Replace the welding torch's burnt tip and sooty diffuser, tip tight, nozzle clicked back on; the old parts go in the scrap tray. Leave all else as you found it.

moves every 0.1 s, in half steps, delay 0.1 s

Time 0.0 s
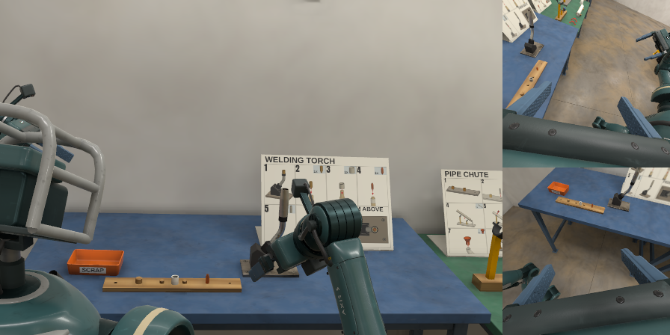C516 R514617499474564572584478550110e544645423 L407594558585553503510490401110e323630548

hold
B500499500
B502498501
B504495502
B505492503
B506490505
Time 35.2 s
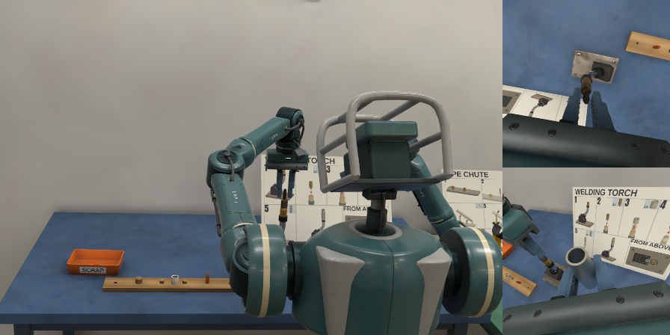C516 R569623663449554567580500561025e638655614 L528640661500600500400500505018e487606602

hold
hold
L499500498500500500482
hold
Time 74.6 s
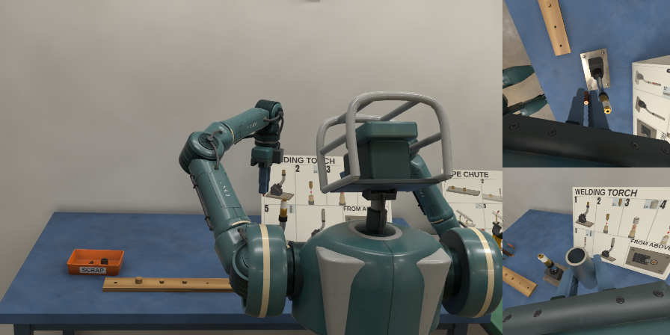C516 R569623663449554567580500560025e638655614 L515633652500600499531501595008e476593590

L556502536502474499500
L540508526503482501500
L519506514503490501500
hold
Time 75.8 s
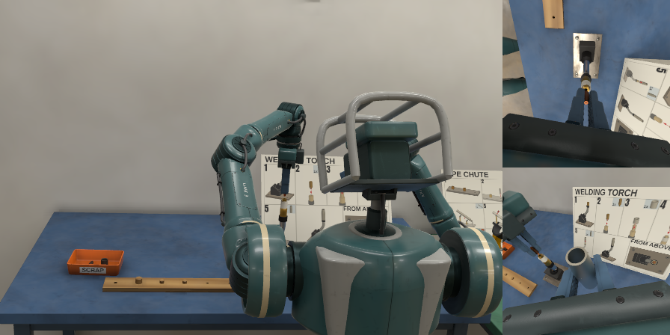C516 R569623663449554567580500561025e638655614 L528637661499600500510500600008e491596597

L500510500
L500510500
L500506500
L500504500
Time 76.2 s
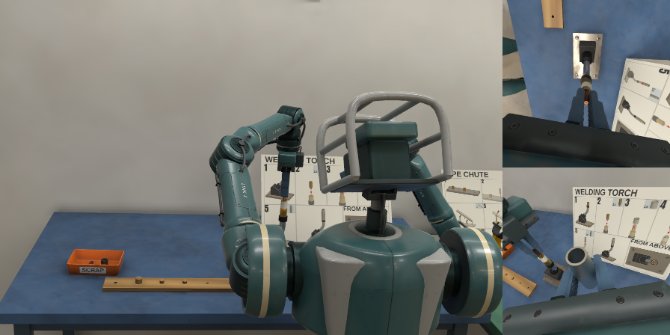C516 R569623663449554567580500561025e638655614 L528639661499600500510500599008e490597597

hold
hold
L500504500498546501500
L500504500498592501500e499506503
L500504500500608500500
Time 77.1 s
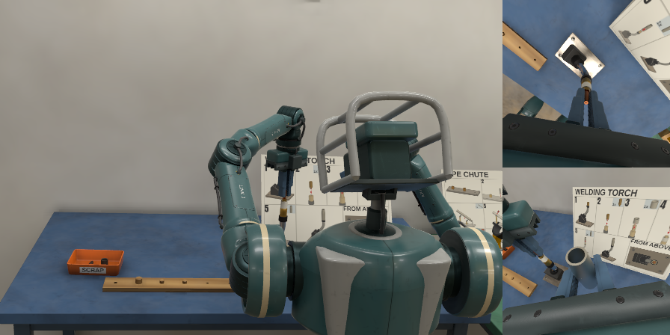C516 R569623663449554567580500561025e638655614 L528639661499600500587501549008e489599599

L497504499499612498500
L497504499497612499500
L497504499498610501500
L497504499500610500500
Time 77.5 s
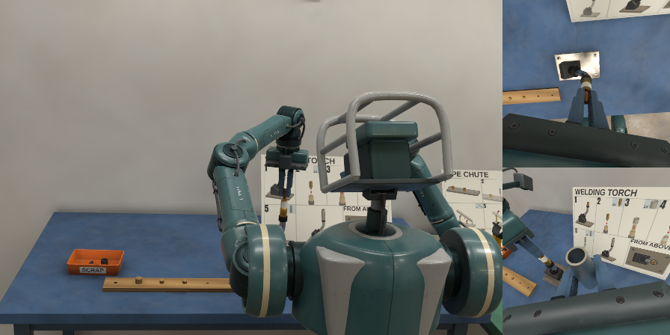C516 R569623663449554567580500560025e638655614 L528639661499600500595501468008e488601600

L497504499498612501500e498504501
L497504499498612501500
L497504499498610501500
L497504499497610499500
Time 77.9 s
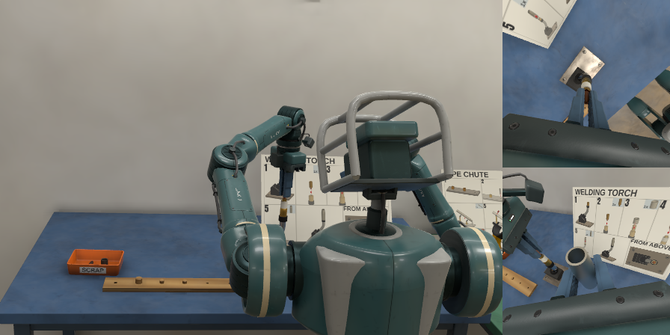C516 R569623663449554567580500561025e638655614 L529639661499600500540501408008e488603600

L496504501497610499500
L496504501500610500500
L496504501500608500500
L496504501498608501500
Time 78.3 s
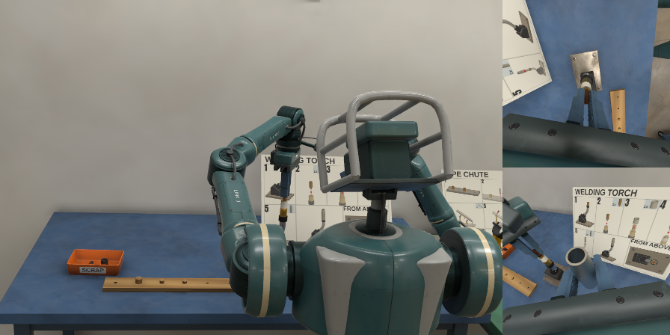C516 R569623663449554567580500561025e638655614 L529639660499600500459500409008e487605601

L496504501498610501500
L497504502500610500500
L497504502500608500500
L497504502498610501500
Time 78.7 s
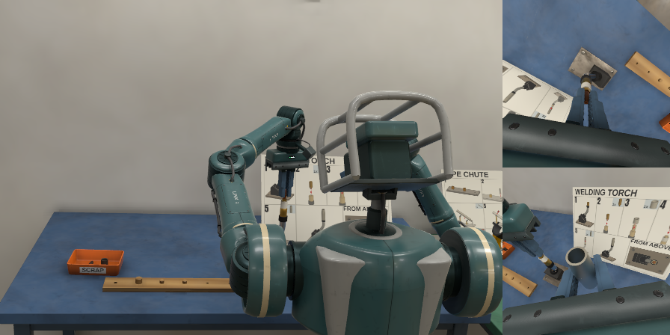C516 R569623663449554567580500561025e638655614 L528639660499600500405499469008e487607602

L497504502498602501510
L497504502500564500500
L500502500500522500500
hold
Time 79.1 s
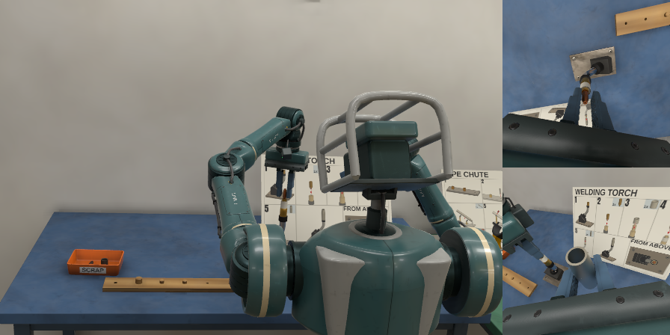C516 R569623663449554567580500561025e638655614 L528640661499600500406499535018e487608602

hold
hold
L500500500500454500500e501492497
L500500500500408500500
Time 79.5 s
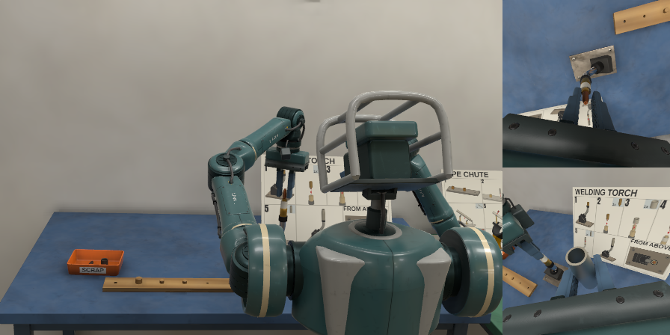C516 R569623663449554567580500561025e638655614 L528640661499600500407499537018e487608602

L500498500500392500500
L500500500500394500500
L500500500501392502500
L500500500501390502500
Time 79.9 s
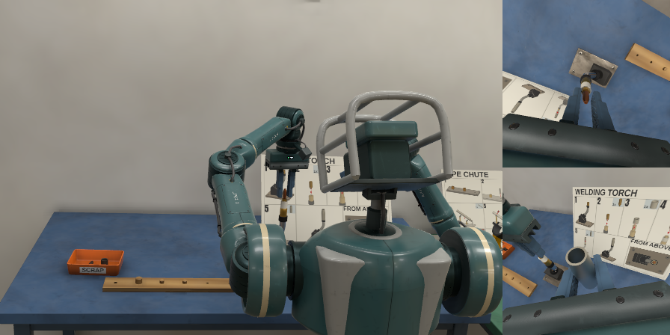C516 R569623663449554567580500561025e638655614 L528640661499600500407499464018e487606602

L500500500500392500500
L500500500500392500500
L500500500500392500500e501486494
L500498500501392502500
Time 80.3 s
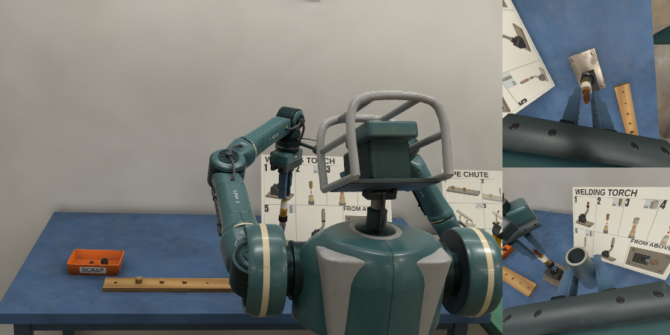C516 R569623663449554567580500561025e638655614 L528640661499600499463499407018e488605601

L500498500501392502500
L500500500500392500500
L500500500500392500500
L500500500501392502500
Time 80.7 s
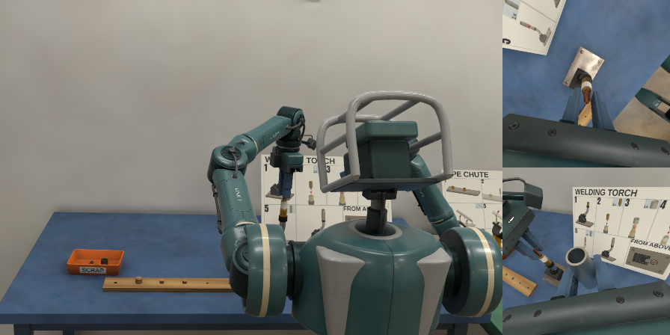C516 R569623663449554567580500561025e638655614 L528640661499600499543500410018e488603600

L500500500501392502500
L500500500500392500500
L500500500500392500500
L500500500501392502500
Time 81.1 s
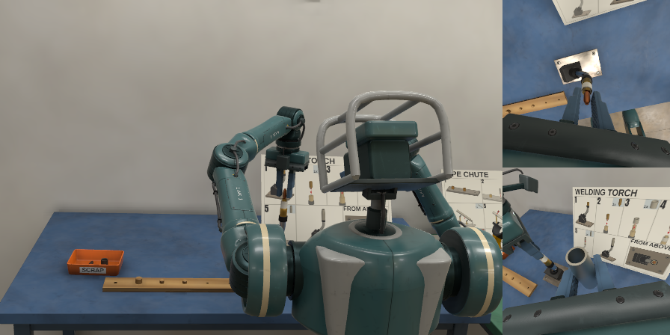C516 R569623663449554567580500561025e638655614 L528640661499600499596501471018e488602600

L502498499501392502500e504484492
L500500500500392500500
L500500500500390500500
L500500500500392500500
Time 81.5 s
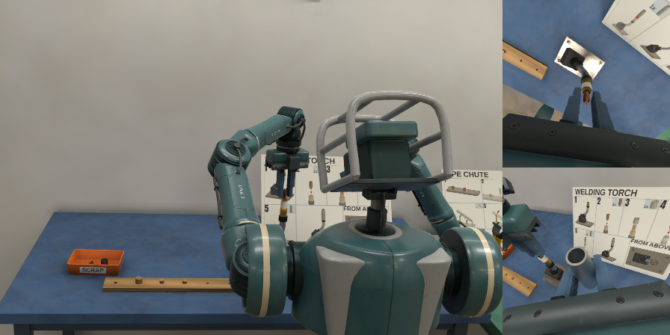C516 R569623663449554567580500561025e638655614 L528640661499600500586501550018e489599599

L500498500501392502500
L500498500501392502500
L500500500500392500500
L500500500500392500500
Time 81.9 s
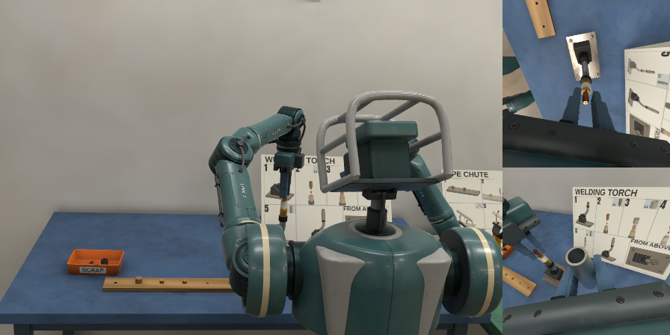C516 R569623663449554567580500561025e638655614 L528639661499600500521500598018e490597598

L500500500500392500500e509484492
L502500499500400500500
L500500500500440500500
L500500500500478500500
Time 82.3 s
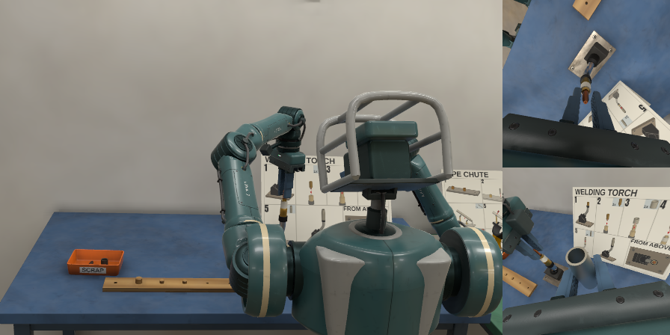C516 R569623663449554567580500561025e638655614 L528640661499600500445500583018e491594596

hold
L500500500500500500482
hold
hold
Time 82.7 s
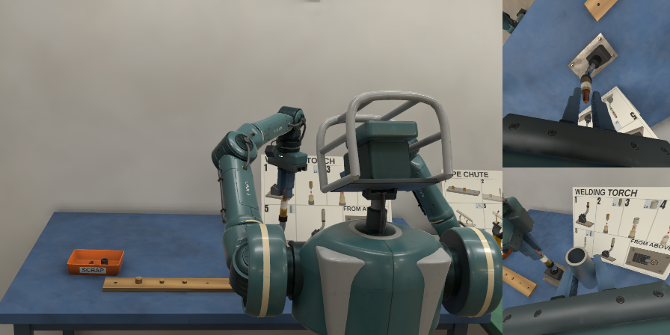C516 R569623663449554567580500561025e638655614 L528640661499600500437500577015e492594596

hold
hold
hold
L498500501500546500500
L497500499500592500500
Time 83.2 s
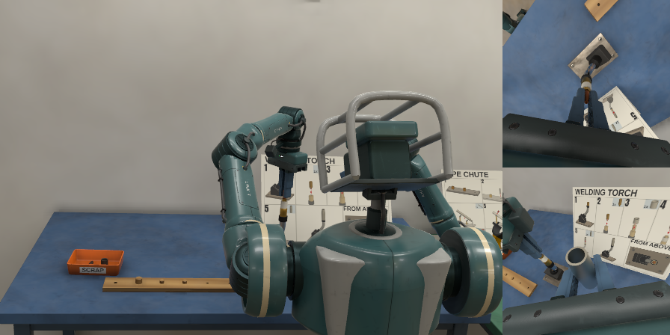C516 R569623663449554567580500561025e638655614 L528640661499600500437500578008e492594596

L497500499500608500500
L498500501500606500500
L498500501500608500500
L498502501500608500500
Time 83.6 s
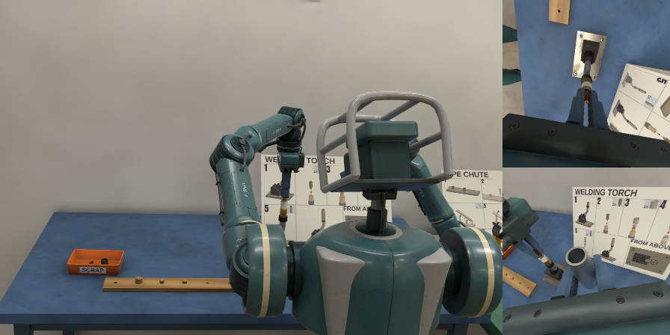C516 R569623663449554567580500561025e638655614 L528640660499600500507500600008e490596597

L497502502500608500500
L497502502500608500500
L497502502500608500500
L497502502500608500500
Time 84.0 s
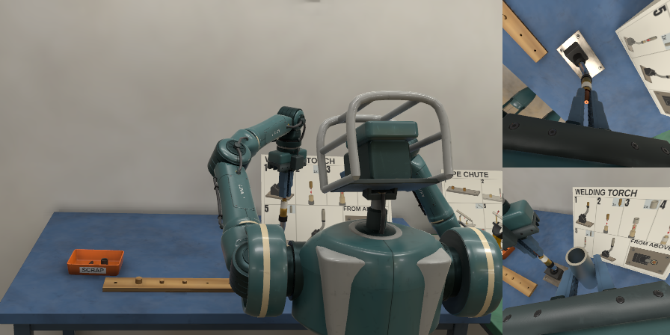C516 R569623663449554567580500561025e638655614 L528640660499600500578501563008e489599599

L498502501500606500500
L498502501500608500500e499504503
L498502501500608500500
L498502501500608500500
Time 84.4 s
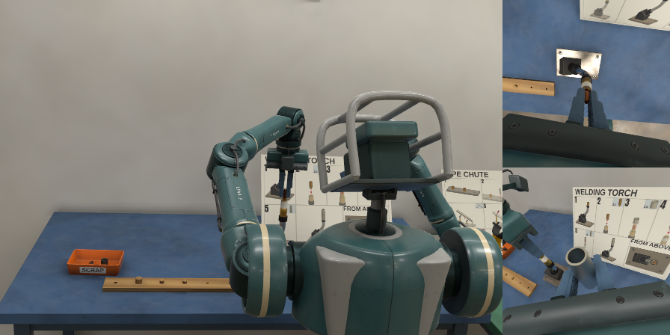C516 R569623663449554567580500561025e638655614 L528640660499600500599501486008e488601599

L498502501498608501500
L498502501498608501500
L498502501500606500500
L498502501499608498500
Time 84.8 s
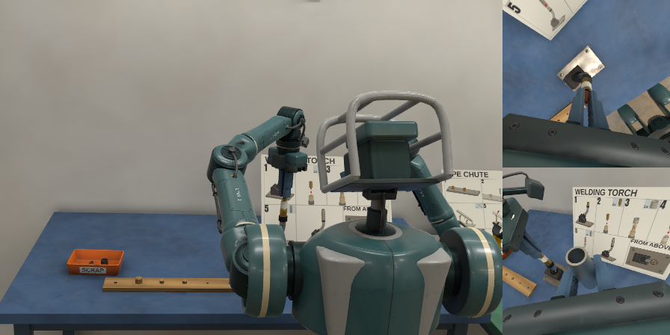C516 R569623663449554567580500560025e638655614 L528640660499600500557501418008e488603600

L498502501499610498500
L498502501500608500500
L498502501500606500500
L500502500497608499500
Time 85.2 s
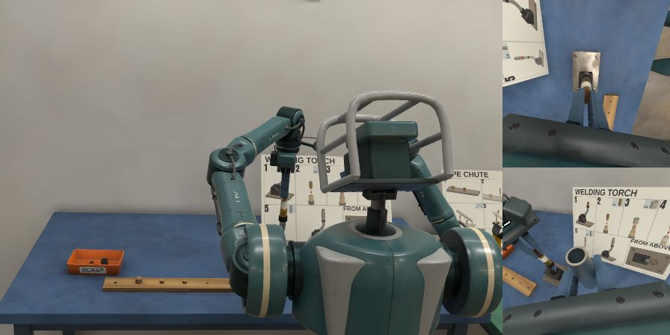C516 R569623663449554567580500561025e638655614 L528640661499600500479500402008e487605601

L500502500497608499500
L500502500499610498500e500500500
L499502498499608498500
L497502499498608501500
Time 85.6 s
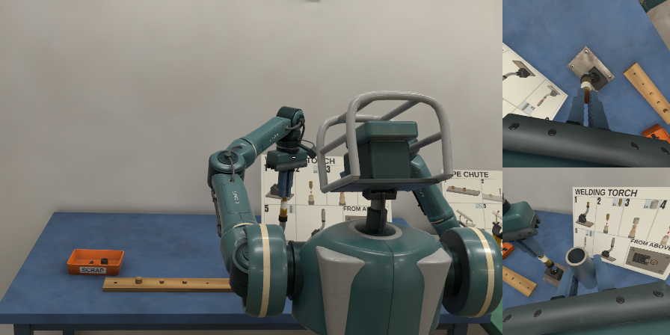C516 R569623663449554567580500561025e638655614 L528640661499600500414500449008e487606602

L497502499498608501500
L497502499498600501510
L497500499498564501500
hold
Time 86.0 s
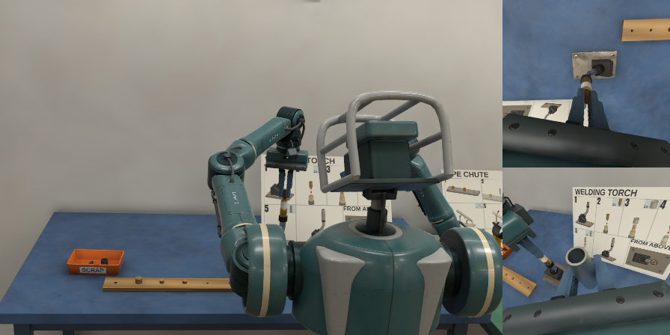C516 R569623663449554567580500561025e638655614 L528640661499600500403499526011e487607602

hold
L502500499500500500500
hold
hold
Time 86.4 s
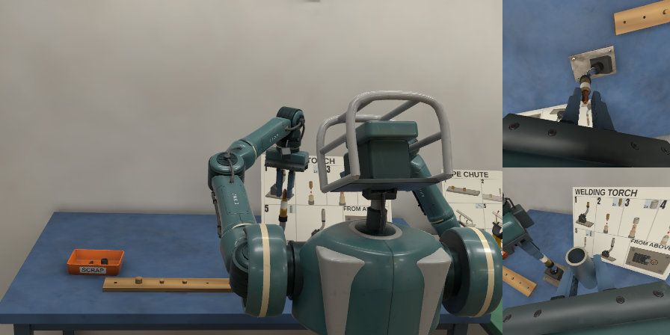C516 R569623663449554567580500561025e638655614 L528640661499600500407499536018e487607602

L500498500500454500500
L500498500500408500500
L500500500501392502500
L500500500501390502500
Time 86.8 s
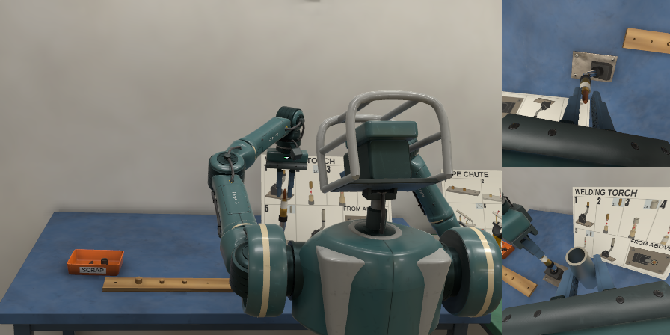C516 R569623663449554567580500561025e638655614 L528640661499600500400499493018e487607602

L500500500500390500500
L500500500500394500500
L500500500501392502500e501488494
L502500499501390502500
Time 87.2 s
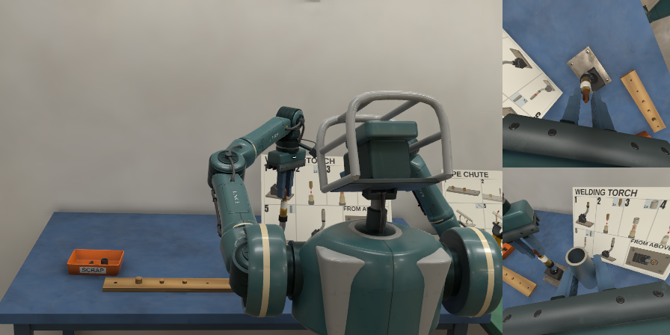C516 R569623663449554567580500561025e638655614 L528640661499600499437499422018e488606602

L502498499500390500500
L500500500500394500500
L498500501501392502500
L500500500501392502500
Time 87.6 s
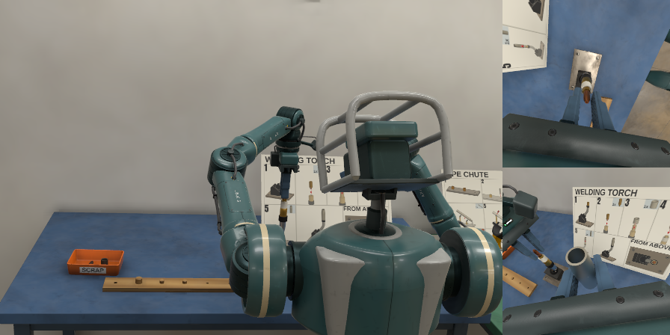C516 R569623663449554567580500561025e638655614 L528640661499600499515499401018e488604601

L502498499501392502500
L500500500501392502500
L500500500502392499500e499486496
L500500500502392499500
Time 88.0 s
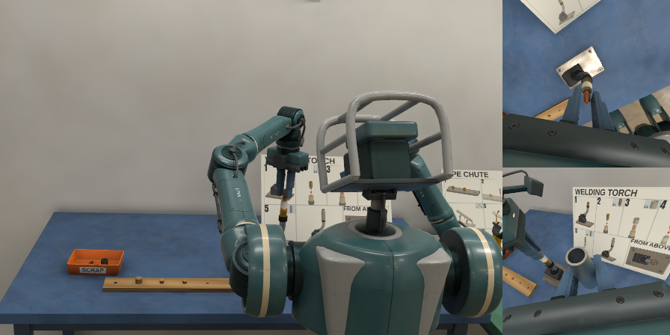C516 R569623663449554567580500561025e638655614 L528640661499600499583501444018e488603600

L500498500500392500500
L500500500500392500500
L500500500501392502500
L500500500501392502500
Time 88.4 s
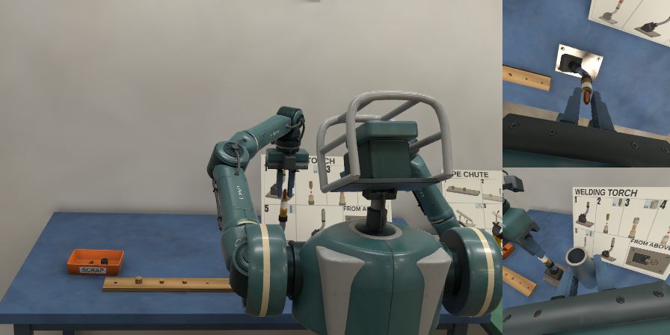C516 R569623663449554567580500561025e638655614 L528640661499600500597501523018e488600599

L502500499500392500500
L500500500500392500500
L500500500500392500500e508486494
L500498500500392500500
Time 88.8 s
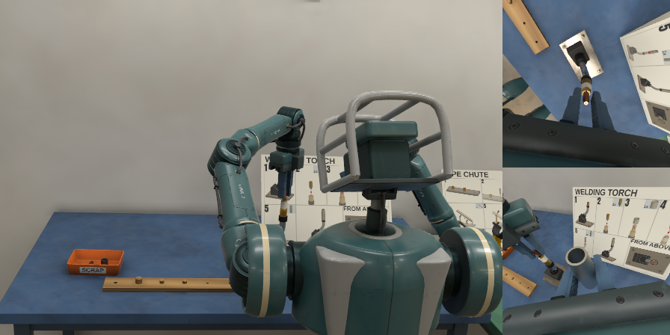C516 R569623663449554567580500561025e638655614 L528640661499600500549501587018e489598598

L500498500500392500500
L500500500500392500500
L500500500500392500500
L500500500500400500482
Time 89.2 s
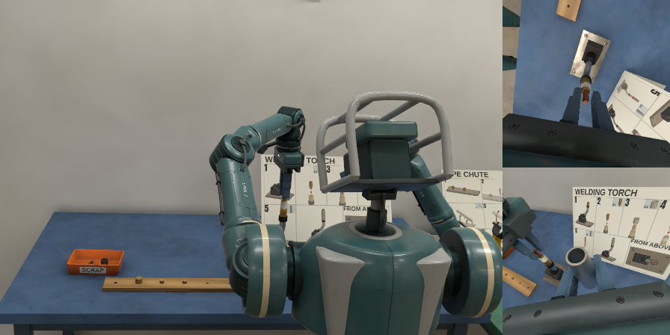C516 R569623663449554567580500561025e638655614 L528640661499600500470500595018e490596597

L500500500500438500500
L502502499500478500500
hold
hold
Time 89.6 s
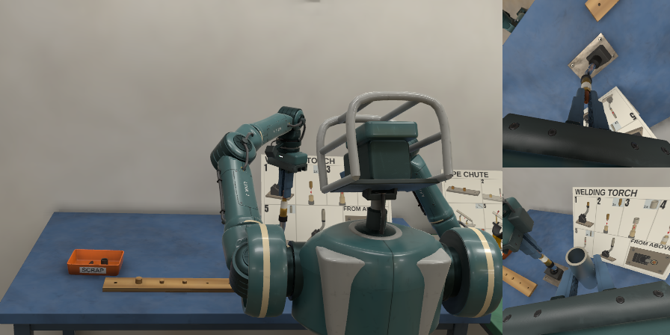C516 R569623663449554567580500561025e638655614 L528640660499600500436500577008e491594596

hold
hold
L498502501500546500500
L498502501500592500500
L498502501500608500500
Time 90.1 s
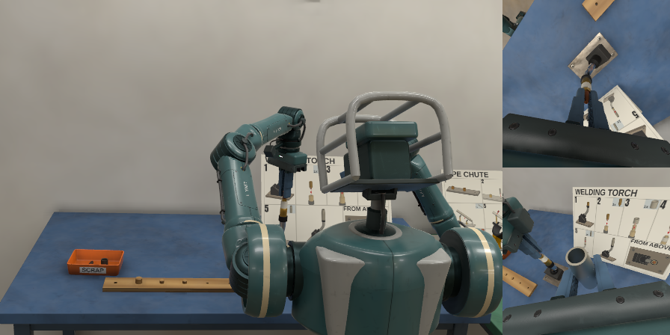C516 R569623663449554567580500561025e638655614 L528640660499600500447500585008e491595596

L498502501500608500500
L498502501500608500500e498506504
L498502501500608500500
L498502501500608500500
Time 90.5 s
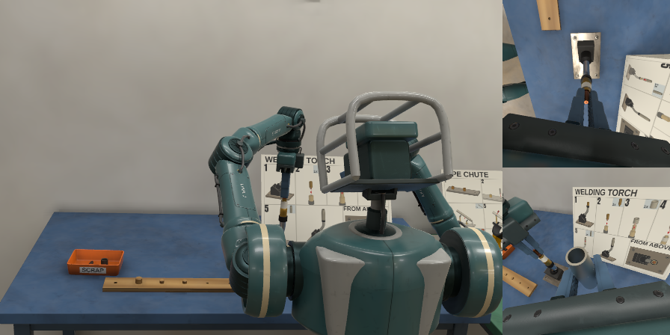C516 R569623663449554567580500561025e638655614 L528640661499600500527500596008e490597598

L498502501500608500500
L498502501500606500500
L498502501500608500500
L498502501500610500500
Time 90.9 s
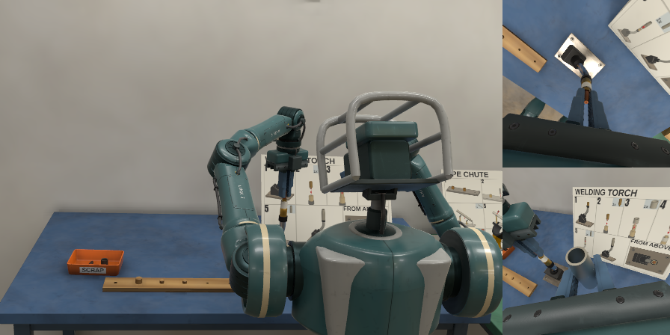C516 R569623663449554567580500561025e638655614 L528640661499600500589501546008e489599599

L498502501500608500500
L498502501498608501500
L498502501500608500500
L498502501500608500500
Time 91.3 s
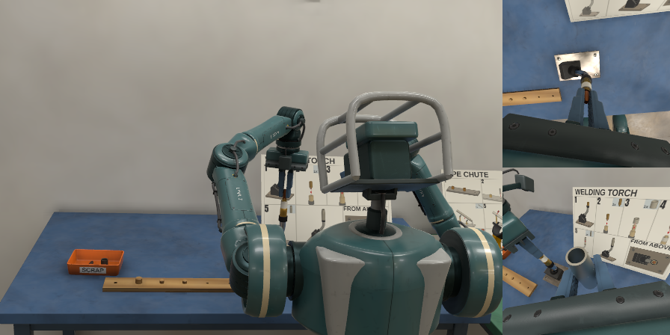C516 R569623663449554567580500561025e638655614 L528640661499600500594501466008e488602600

L498502501500608500500
L498502501498608501500
L498502501500610500500e499504503
L498502501499608498500
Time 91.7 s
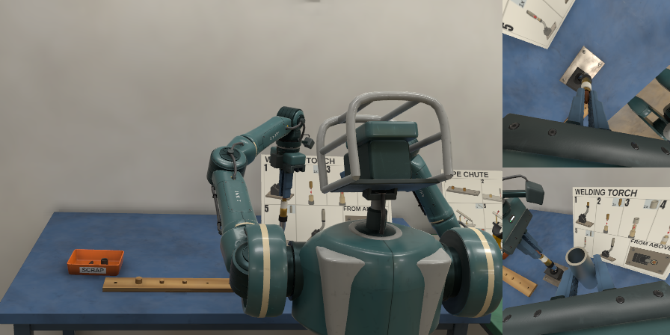C516 R569623663449554567580500561025e638655614 L528640661499600500539500408008e488604601

L498502501500608500500
L497502499500610500500
L497502499497608499500
L497502499498608501500
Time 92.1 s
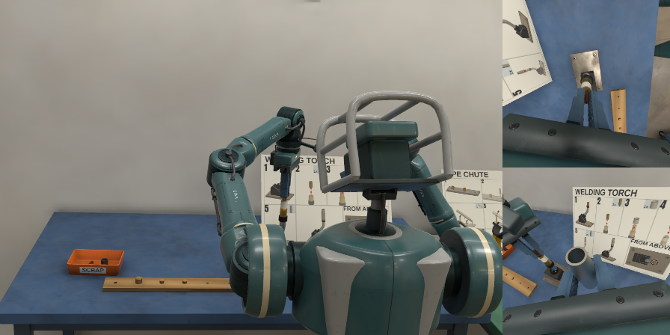C516 R569623663449554567580500561025e638655614 L528640661499600500459500409008e487605601

L497502499500608500500
L497502499499608498500
L497502499498610501500
L497502499498608501500
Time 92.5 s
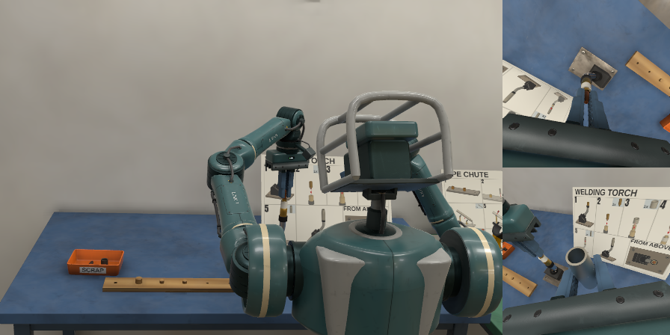C516 R569623663449554567580500561025e638655614 L528640661500600500405500469008e487607602

L497502499498602501510
L497502499498560501500
L500500500500522500500
L502498499500504500500
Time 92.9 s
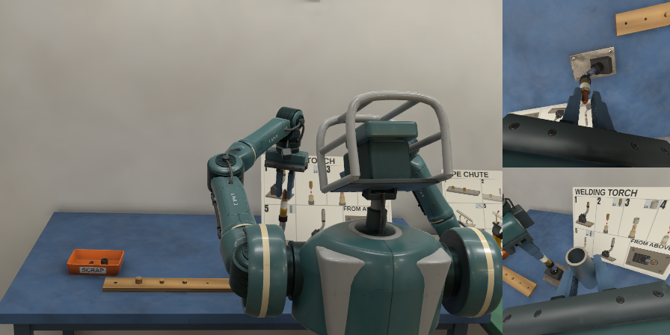C516 R569623663449554567580500561025e638655614 L528640661499600500406499535018e487608602

Le501492497
L500500500
hold
hold
